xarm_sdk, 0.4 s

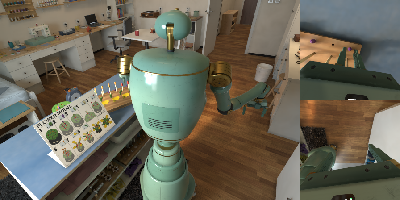R 350 -558 43, 0 -1 -100, -1 -100 1, 110. L 539 500 68, 11 13 -99, 76 -65 0, 22. Base. Camera -783 -187 876, 78 27 -57, 29 -95 -5
right.set_servo_cartesian([349.7, -558.2, 42.9, 179.4, -0.1, -0.3])
right.set_gripper_position(850)
left.set_servo_cartesian([538.7, 499.5, 68.2, 179.8, -9.7, 49.4])
left.set_gripper_position(173)
base.move(0.0, 0.0, 0.0)

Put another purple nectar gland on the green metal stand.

right.set_servo_cartesian([349.7, -557.9, 43.0, 179.4, -0.1, -0.3])
left.set_servo_cartesian([537.9, 500.8, 44.8, 179.6, -10.3, 49.5])
